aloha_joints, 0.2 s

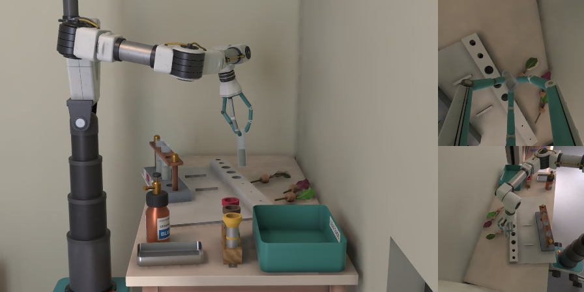R joints 81 22 -86 88 -110 79 -70, 576 48 195, 24 10 -96, 71 -69 11, 29, tips 0 -21 199, 18 10 199, -18 10 199. Torso joints 481. Base. Camera 442 -2296 705, 2 97 -24, 100 -2 0
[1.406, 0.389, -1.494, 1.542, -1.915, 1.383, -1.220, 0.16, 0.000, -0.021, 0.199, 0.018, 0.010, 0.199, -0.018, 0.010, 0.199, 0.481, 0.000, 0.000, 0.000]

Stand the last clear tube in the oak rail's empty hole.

[1.439, 0.520, -1.476, 1.750, -1.887, 1.441, -1.130, 0.08, 0.000, -0.011, 0.196, 0.004, 0.002, 0.195, -0.004, 0.002, 0.195, 0.481, 0.000, 0.000, 0.000]
